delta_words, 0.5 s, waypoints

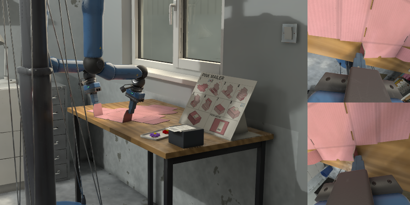R -119 489 2378, -23 95 20, 72 30 -63, 0. L -329 490 2557, 22 95 -20, 72 -30 -63, 0. Base. Camera 1312, 0 18 98, 100 0 0

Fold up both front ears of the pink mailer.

R left 45 down 21 away 39 tipaway 0 L right 43 down 22 near 39 tipaway 0 open 1 B500500500
